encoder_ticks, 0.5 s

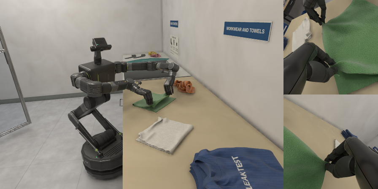R joints 103 18 -100 105 25 -80 95, 600 19 864, 45 3 -89, 89 6 45, 0, tips 16 40 124, 22 53 127, 3 49 125, -13 47 122, -28 49 109. L joints 98 42 -79 63 116 -79 -71, 620 243 864, 10 0 -100, -4 100 0, 0, tips 20 -43 123, 23 -58 128, 2 -47 125, -12 -47 122, -28 -49 109. Torso joints 166. Base. Camera 1379 -1018 1458, -59 71 -37, 78 62 -6
3220,2252,911,3241,2329,1142,3134,0,16,40,124,22,53,127,3,49,125,-13,47,122,-28,49,109,3161,2529,1153,2761,3371,1154,1236,0,20,-43,123,23,-58,128,2,-47,125,-12,-47,122,-28,-49,109,166,0,0,2048

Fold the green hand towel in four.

3176,2237,827,3255,2057,1079,3258,0,20,73,107,18,29,116,5,40,120,-13,47,122,-28,49,109,3177,2475,1129,2653,3395,1122,1196,0,19,-74,107,19,-30,115,4,-39,121,-12,-47,122,-28,-49,109,165,0,0,2048
